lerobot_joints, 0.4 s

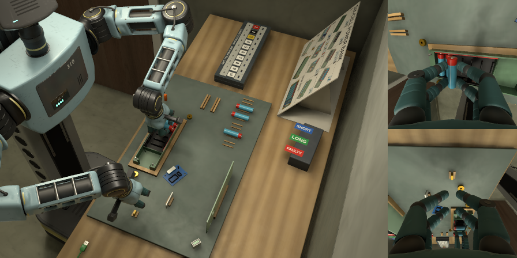R joints 107 53 -108 106 -68 71 39, 457 -158 104, -5 31 -95, -99 -14 1, 12, tips 19 -14 131, 19 14 131, -19 14 131, -19 -14 131. L joints 103 28 -106 113 -84 97 -1, 382 124 80, -3 34 -94, 10 -94 -34, 12, tips 19 13 130, 19 -14 130, -19 -14 130, -19 14 130. Torso joints 635. Base. Camera 890 -574 1199, -29 52 -80, 87 49 0
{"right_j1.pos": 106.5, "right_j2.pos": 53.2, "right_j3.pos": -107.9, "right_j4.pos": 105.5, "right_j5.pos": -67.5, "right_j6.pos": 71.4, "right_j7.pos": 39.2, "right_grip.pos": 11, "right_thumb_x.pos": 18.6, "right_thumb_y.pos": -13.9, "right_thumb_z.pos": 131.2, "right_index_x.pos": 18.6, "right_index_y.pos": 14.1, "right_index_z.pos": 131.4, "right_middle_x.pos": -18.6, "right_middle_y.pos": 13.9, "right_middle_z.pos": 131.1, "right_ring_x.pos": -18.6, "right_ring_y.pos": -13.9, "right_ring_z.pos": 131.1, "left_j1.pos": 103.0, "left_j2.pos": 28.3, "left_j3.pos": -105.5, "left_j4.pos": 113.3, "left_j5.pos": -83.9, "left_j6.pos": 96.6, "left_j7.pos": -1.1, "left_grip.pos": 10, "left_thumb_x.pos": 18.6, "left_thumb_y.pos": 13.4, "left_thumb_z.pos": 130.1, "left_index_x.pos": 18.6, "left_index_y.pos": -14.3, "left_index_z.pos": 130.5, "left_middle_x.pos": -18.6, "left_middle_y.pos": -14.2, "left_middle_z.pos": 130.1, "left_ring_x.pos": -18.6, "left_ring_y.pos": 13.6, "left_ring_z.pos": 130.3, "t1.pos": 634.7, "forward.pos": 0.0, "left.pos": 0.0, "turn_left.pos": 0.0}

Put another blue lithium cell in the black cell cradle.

{"right_j1.pos": 106.5, "right_j2.pos": 53.3, "right_j3.pos": -107.9, "right_j4.pos": 105.5, "right_j5.pos": -67.5, "right_j6.pos": 71.4, "right_j7.pos": 39.2, "right_grip.pos": 10, "right_thumb_x.pos": 18.6, "right_thumb_y.pos": -13.6, "right_thumb_z.pos": 130.9, "right_index_x.pos": 18.6, "right_index_y.pos": 14.0, "right_index_z.pos": 131.4, "right_middle_x.pos": -18.6, "right_middle_y.pos": 13.6, "right_middle_z.pos": 131.4, "right_ring_x.pos": -18.6, "right_ring_y.pos": -13.6, "right_ring_z.pos": 131.4, "left_j1.pos": 101.1, "left_j2.pos": 27.0, "left_j3.pos": -106.7, "left_j4.pos": 113.4, "left_j5.pos": -85.3, "left_j6.pos": 95.3, "left_j7.pos": 0.6, "left_grip.pos": 0, "left_thumb_x.pos": 18.6, "left_thumb_y.pos": -0.3, "left_thumb_z.pos": 124.3, "left_index_x.pos": 18.6, "left_index_y.pos": 7.6, "left_index_z.pos": 119.6, "left_middle_x.pos": -18.6, "left_middle_y.pos": 6.1, "left_middle_z.pos": 120.2, "left_ring_x.pos": -18.6, "left_ring_y.pos": -7.2, "left_ring_z.pos": 120.4, "t1.pos": 634.7, "forward.pos": -0.1, "left.pos": 0.0, "turn_left.pos": 0.0}
